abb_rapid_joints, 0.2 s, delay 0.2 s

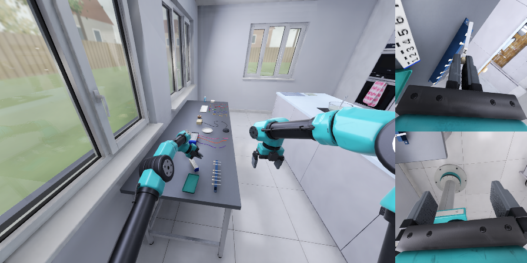R joints -9 21 103 -23 61 21, 575 -282 1079, 0 0 -100, 0 -100 0, 94. L joints -6 74 34 34 65 16, 859 33 884, 13 -78 -62, 35 -55 76, 7. Camera 61 5 1528, 87 5 -48, 6 -100 0
T_ROB_R: MoveAbsJ [-8.9,21.3,103.2,-22.8,60.8,21.0], vmax, fine, tool0;
T_ROB_R: g_MoveTo 94.0;
T_ROB_L: MoveAbsJ [-6.0,73.6,34.1,33.6,64.6,15.9], vmax, fine, tool0;
T_ROB_L: g_MoveTo 6.7;

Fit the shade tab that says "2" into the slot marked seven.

T_ROB_L: MoveAbsJ [-4.1,72.7,35.2,39.6,62.9,27.9], vmax, fine, tool0;
T_ROB_L: g_MoveTo 0.0;
